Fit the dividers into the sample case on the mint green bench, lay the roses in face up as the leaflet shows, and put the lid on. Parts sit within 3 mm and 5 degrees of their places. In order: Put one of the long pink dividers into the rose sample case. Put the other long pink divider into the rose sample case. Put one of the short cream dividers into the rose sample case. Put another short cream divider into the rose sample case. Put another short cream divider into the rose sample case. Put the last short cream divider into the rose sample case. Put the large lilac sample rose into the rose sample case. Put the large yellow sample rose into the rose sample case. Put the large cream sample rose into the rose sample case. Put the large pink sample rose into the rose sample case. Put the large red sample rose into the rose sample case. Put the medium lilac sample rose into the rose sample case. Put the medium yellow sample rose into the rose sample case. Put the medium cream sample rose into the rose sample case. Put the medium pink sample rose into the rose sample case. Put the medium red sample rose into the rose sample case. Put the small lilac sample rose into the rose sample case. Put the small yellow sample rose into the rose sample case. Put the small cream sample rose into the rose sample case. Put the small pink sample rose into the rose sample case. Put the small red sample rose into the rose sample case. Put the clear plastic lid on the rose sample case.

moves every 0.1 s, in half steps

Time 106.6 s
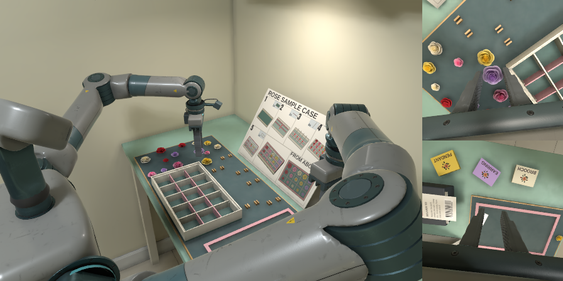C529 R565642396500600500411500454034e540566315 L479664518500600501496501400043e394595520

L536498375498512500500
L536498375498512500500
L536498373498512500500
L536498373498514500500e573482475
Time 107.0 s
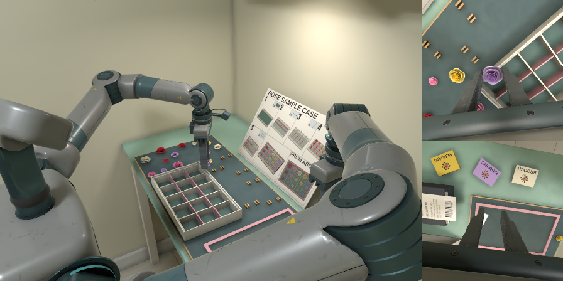C529 R565642396500600500411500454034e540566315 L485664497500600501489501401043e404593518

L536498373498514500500e579480470
L536498375498512500500
L536498375498512500500
L536498375500512500500
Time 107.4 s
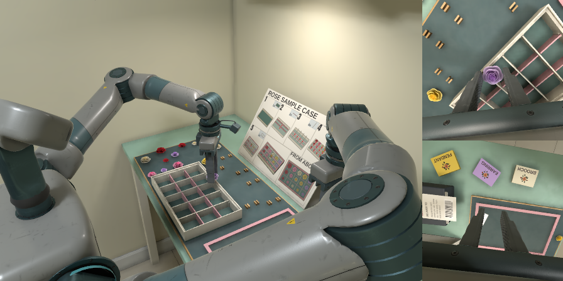C529 R565642396500600500411500454034e540566315 L493664472500600500480500402043e418589512

L536500375500514498500
L537500377498514498500e587488449
L534506386498512498500
L525516411498510500500
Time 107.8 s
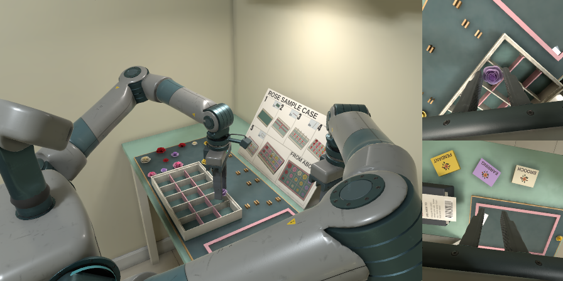C529 R565642396500600500411500454034e540566315 L498664453500600500473500404043e433586503

L515526439
L508522469500504500500
L502512488500502498500
hold
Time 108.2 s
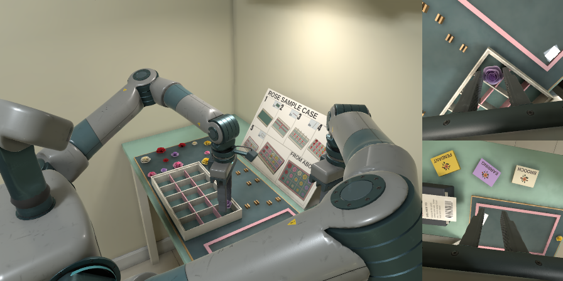C529 R565643396500600500411500454034e540566315 L502668443500600501469500405043e440588499

hold
hold
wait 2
L496498503
hold
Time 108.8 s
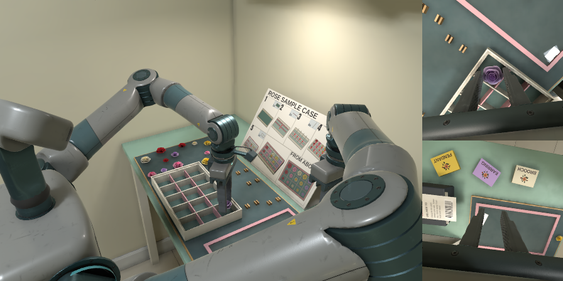C529 R565642396500600500411500454034e540566315 L502668443500600500469500405043e439588500

hold
hold
hold
L500506502
L500514502
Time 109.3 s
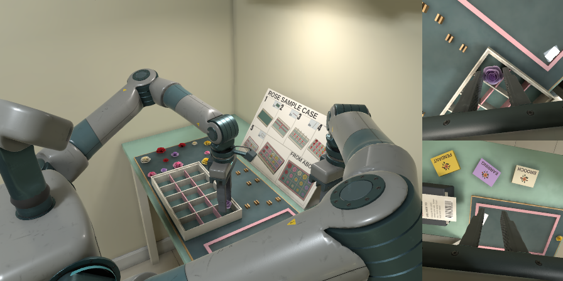C529 R565642396500600500411500454034e540566315 L501669444500600500469500405043e439588500

hold
hold
L498500500
L498500500500500500510
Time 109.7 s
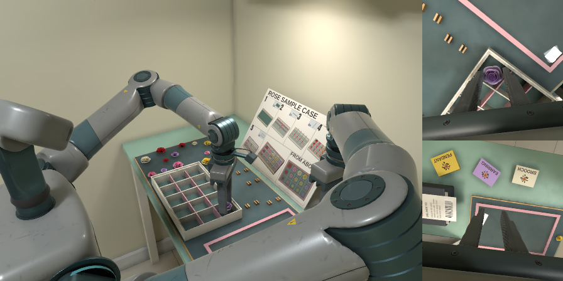C529 R565642396500600500411500454034e540566315 L502670444500600500469500405043e439589500

hold
hold
hold
hold
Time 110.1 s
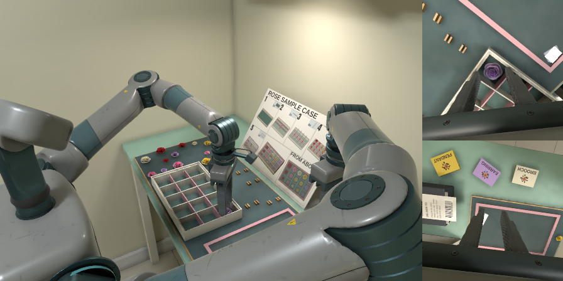C529 R565642396500600500411500454034e540566315 L502671444500600500469500405053e440589500

L498492500
L496484503
L493472521500496500500
L489466546500492500500
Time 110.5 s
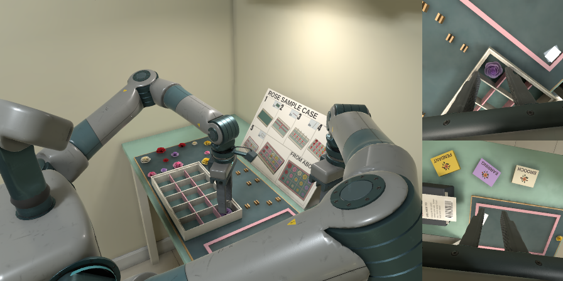C529 R565642396500600500411500454034e540566315 L502668445500600500470500405053e439588500

L482474582500488500500
L474486609500484500500e431502542
L470494626500482500500
L471498630500482500497
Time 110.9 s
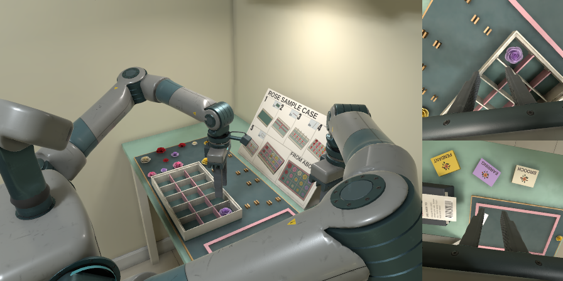C529 R565642396500600500411500454034e540566315 L498665461500600500478500402053e427588507

L471498630500482500500
L471500630502482500500
L469498630502482500500
L469498630502482500500
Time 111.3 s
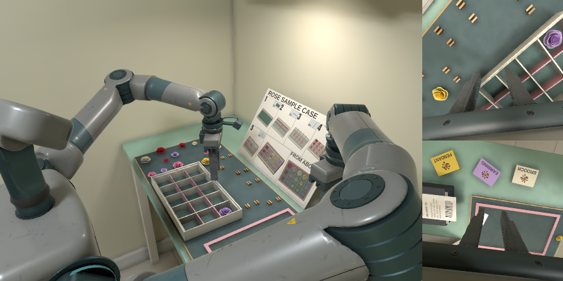C529 R565642396500600500411500454034e540566315 L494665484500600499489499401050e414592515

L471498632502482500500e446512520
L471498630502482500500
L472498627502482500500
L471502621502482500500
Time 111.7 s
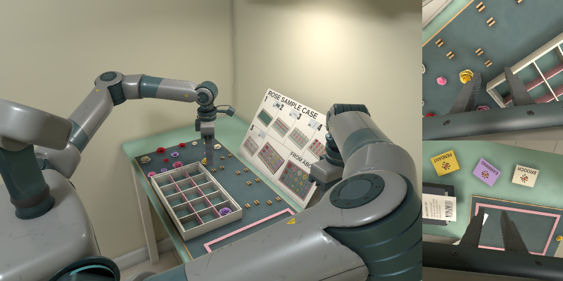C529 R565642396500600500411500454034e540566315 L489665504500600499498499400050e404594518

L476512599502484500500
L482520571502488500500
L491518538
hold
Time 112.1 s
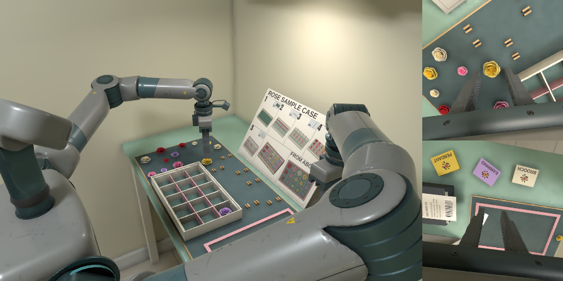C529 R565642396500600500411500454034e540566315 L486668521500600500508500400050e400598520

hold
hold
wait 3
L499496496
hold
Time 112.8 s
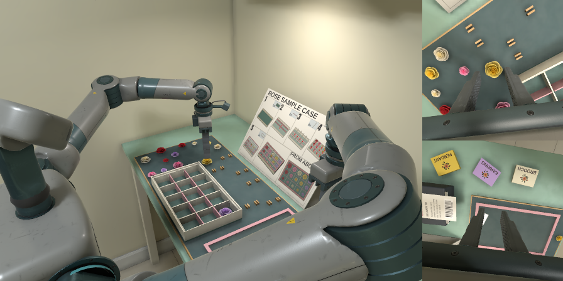C529 R565642396500600500411500454034e540566315 L486669522500600500508500400050e400598520

hold
hold
L498518498
L497536496498500500500
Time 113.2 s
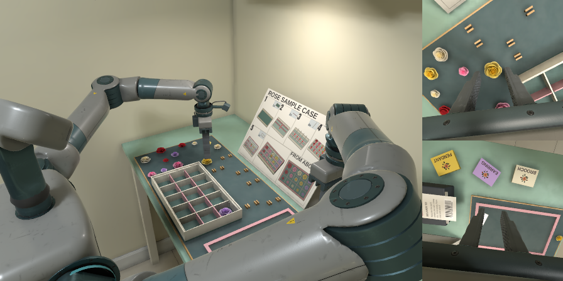C529 R565642396500600500411500454034e540566315 L486670522500600500508500400050e400598520

L495550497
L497548496
L498534498
hold
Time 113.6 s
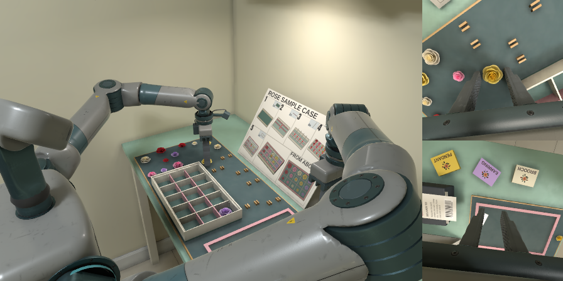C529 R565642396500600500411500454034e540566315 L486678521500600499508499400050e400602521

hold
L500498498500500500497
L500498498500500500496
hold
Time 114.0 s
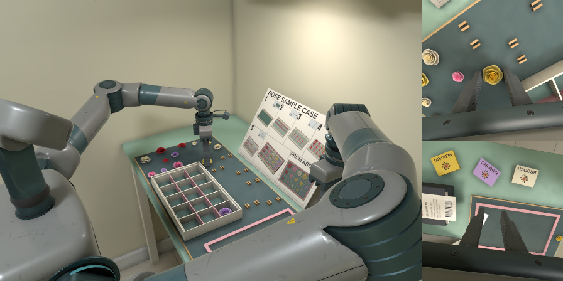C529 R565642396500600500411500454034e540566315 L486678521500600499508499400046e401602521

L498498498500500500497
hold
L498496498500500500497
hold
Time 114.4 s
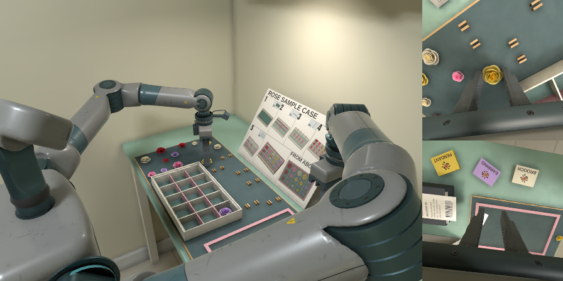C529 R565642396500600500411500454034e540566315 L485678521500600499508499400041e400602521

hold
L500498498
L500504498
L500510498500500500496
L498510498500500500509
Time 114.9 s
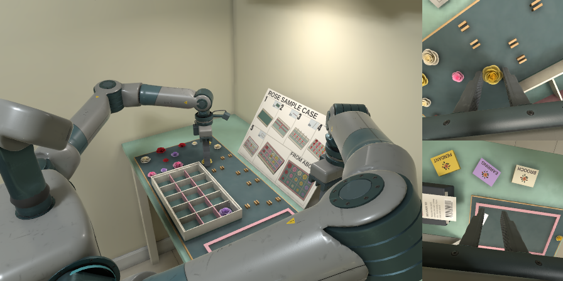C529 R565642396500600500411500454034e540566315 L486678521500600499508499400041e401602521

L498506498
L498490498500500500509e506490497
L498468498
L500442498
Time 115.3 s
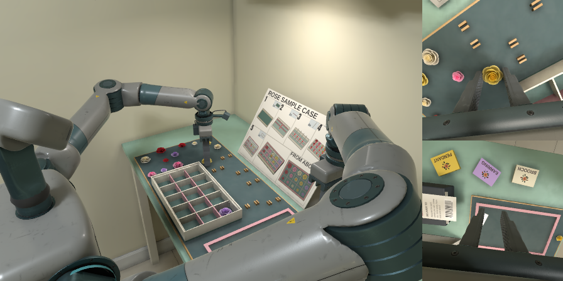C529 R565643397500600500411500454034e540566315 L486677521500600499508499400042e400601521

L499426492502498500500
L505430463500492500500
L510446430500486502500
L514468401500482502500
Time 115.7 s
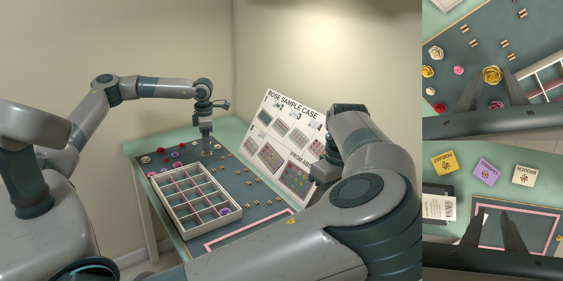C529 R564642396500600500411500454034e540566315 L486666516500600500512500401042e401596519

L515484385500482500500e534474485
L516494376500480500500
L516496376500480500500
L518498374498480500500
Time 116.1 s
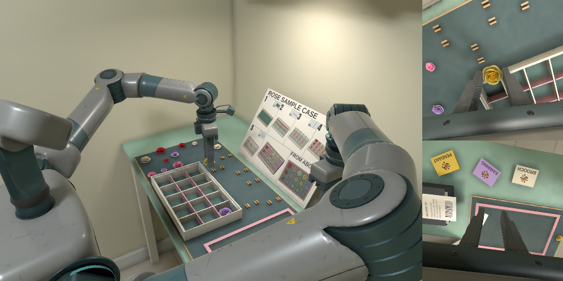C529 R565642396500600500411500454034e540566315 L489664496500600501523501403042e407591516

L518498374498480500500
L518498374498480500500
L516498376500480500500e562474469
L516502378500480498500e565474464
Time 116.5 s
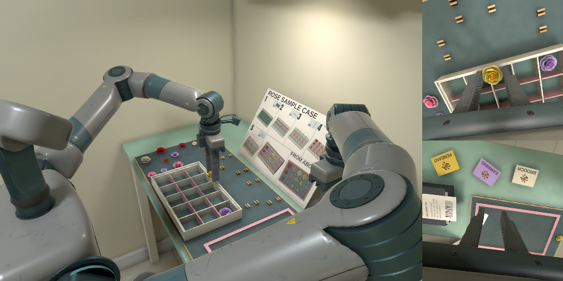C529 R565642396500600500411500454034e540566315 L493664474500600500535500406042e417587512

L514508387500482498500e565482464
L512520413498484500500e556496471
L506528445498488500500
L502524471
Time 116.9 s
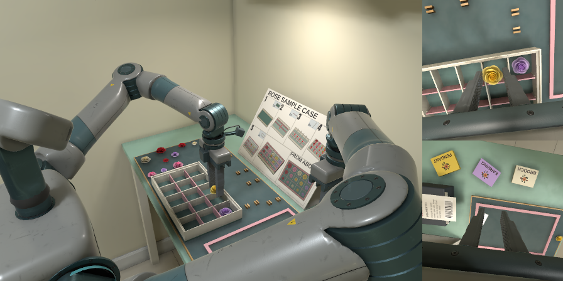C529 R565642396500600500411500454034e540566315 L495666459500600501544501410042e427585506

hold
hold
hold
L498508500
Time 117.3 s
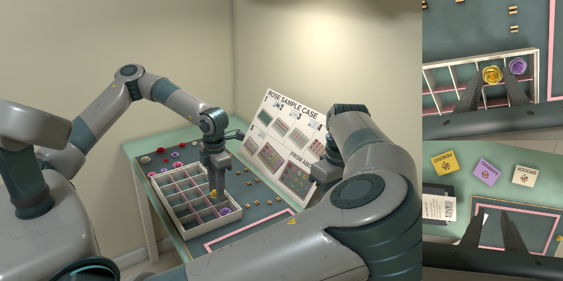C529 R565642396500600500411500454034e540566315 L495669457500600500545500411042e428585506

L498518500
L498518500
hold
hold
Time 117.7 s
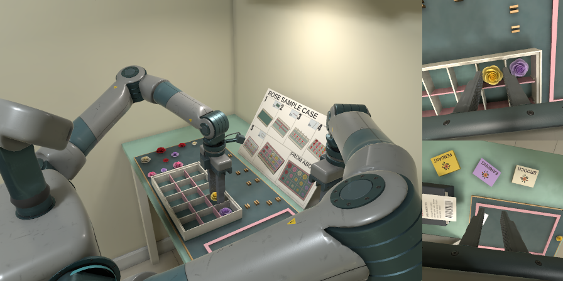C529 R565642396500600500411500454034e540566315 L495671457500600500545500411042e428587506

L498498500500500498510
hold
hold
L498498498500500500500
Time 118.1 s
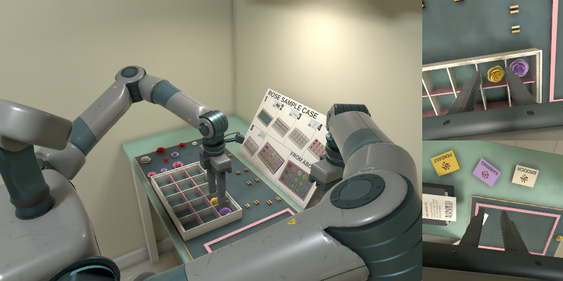C529 R565642396500600500411500454034e540566315 L495671457500600500545500411052e428587507

hold
L498488498
L496478503
L480466517
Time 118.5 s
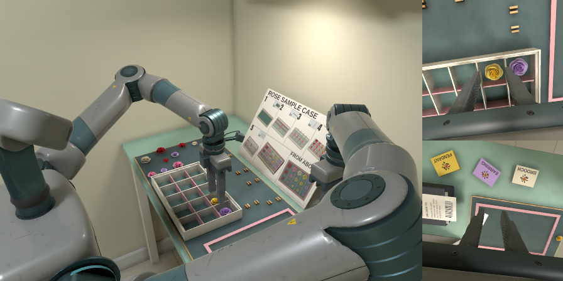C529 R565642396500600500411500454034e540566315 L495669457500600500545500411052e427586507

L459464536
L434472562
L415486581e395506544
L404494591
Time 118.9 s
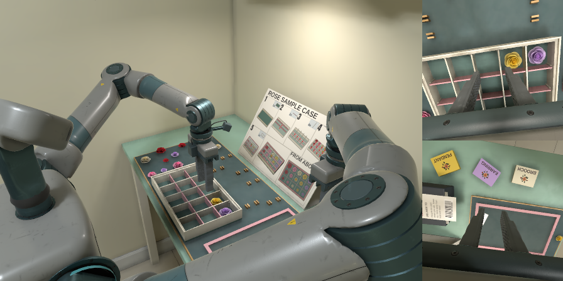C529 R565642396500600500411500454034e540566315 L484665468501600500545499411052e415585512

L401498593500500500497
L401500593
L401500593
L403498593e378528520
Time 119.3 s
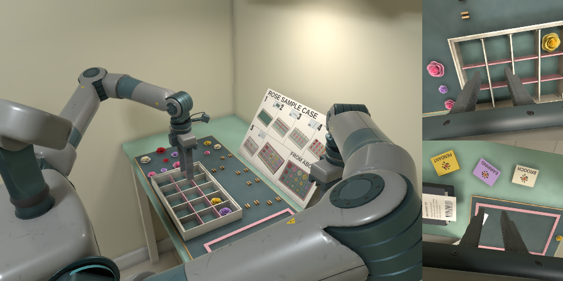C529 R565642396500600500411500454034e540566315 L467665485501600499545499411049e391590519

L401498593
L401498593
L401498593
L403498593
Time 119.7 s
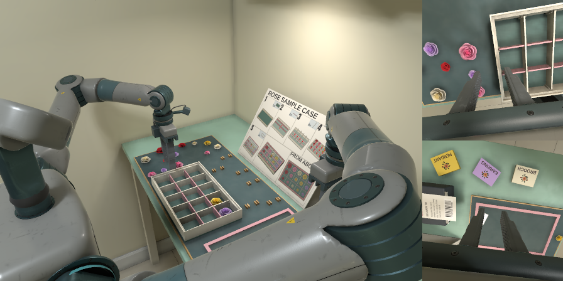C529 R565642396500600500411500454034e540566315 L452665500501600499545499411049e369597521

L403498593e395536489
L401498593
L401500593
L404504591
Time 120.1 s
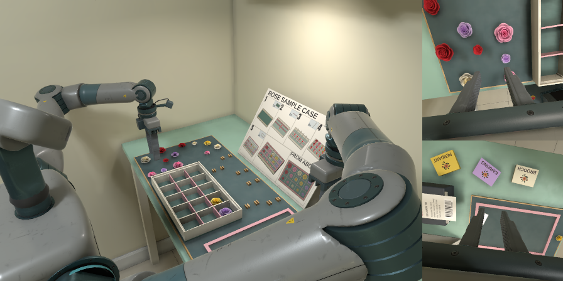C529 R564642396500600500411500454034e540566315 L433665518501600499545499411049e349604519

L410512586
L433526564
L457538539
L482532515
